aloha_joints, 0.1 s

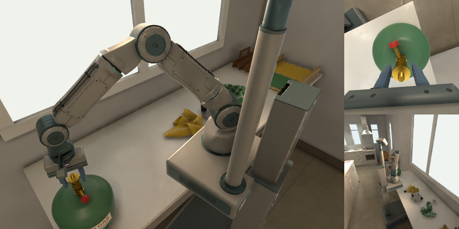R joints -50 38 20 90 -15 54 -82, 317 500 1010, 0 0 -100, 41 91 0, 46. Torso joints 582. Base. Camera -226 645 1650, 51 -60 -62, -77 -64 -1
[-0.864, 0.666, 0.341, 1.573, -0.263, 0.944, -1.425, 0.42, 0.582, 0.000, 0.000, 0.000]

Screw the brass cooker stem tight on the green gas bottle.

[-0.794, 0.684, 0.447, 1.575, -0.347, 0.954, -1.791, 0.42, 0.582, 0.000, 0.000, 0.000]
